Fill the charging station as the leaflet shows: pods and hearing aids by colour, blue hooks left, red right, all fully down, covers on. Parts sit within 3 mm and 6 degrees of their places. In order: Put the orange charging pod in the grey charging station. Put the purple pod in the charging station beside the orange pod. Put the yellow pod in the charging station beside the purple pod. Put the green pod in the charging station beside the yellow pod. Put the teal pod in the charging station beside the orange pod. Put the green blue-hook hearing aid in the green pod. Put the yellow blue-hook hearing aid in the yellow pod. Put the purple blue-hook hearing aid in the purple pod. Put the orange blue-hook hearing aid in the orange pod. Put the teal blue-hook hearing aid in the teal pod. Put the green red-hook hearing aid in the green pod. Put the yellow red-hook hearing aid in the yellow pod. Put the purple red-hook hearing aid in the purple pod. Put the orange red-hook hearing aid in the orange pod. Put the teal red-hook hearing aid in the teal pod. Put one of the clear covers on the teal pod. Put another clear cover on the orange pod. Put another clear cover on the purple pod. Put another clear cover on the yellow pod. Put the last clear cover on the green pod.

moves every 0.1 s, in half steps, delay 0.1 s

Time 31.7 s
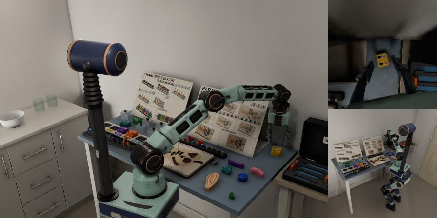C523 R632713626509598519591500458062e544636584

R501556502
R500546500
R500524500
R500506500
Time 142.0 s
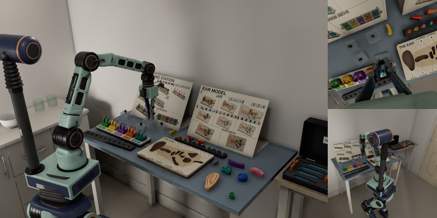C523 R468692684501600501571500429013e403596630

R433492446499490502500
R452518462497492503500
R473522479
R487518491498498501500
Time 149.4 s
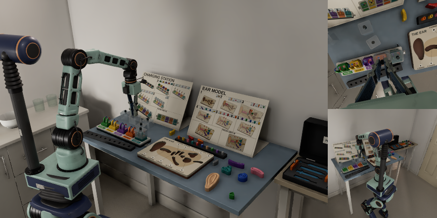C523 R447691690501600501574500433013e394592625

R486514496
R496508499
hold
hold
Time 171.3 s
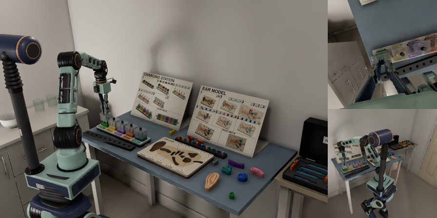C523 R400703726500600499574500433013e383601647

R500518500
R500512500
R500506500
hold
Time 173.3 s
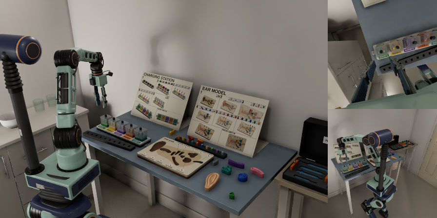C523 R396686721500600500574500433050e382596637

R494490493
R497496497
hold
hold
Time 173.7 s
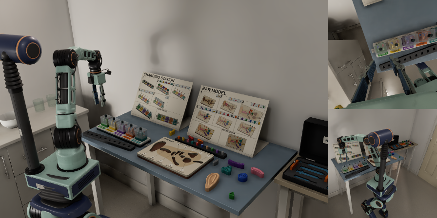C523 R395685720500600500574500433050e381595636

hold
hold
hold
hold
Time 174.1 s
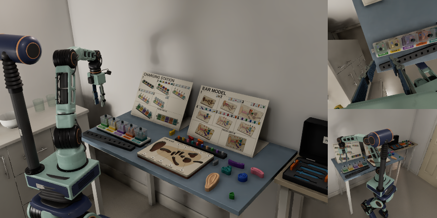C523 R395685720500600500574500433050e381595636

hold
hold
hold
hold
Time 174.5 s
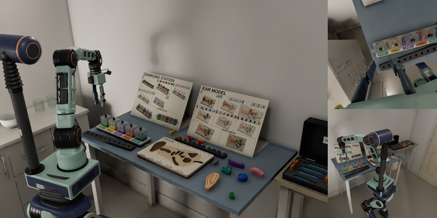C523 R395685720500600500574500433050e381595636

done
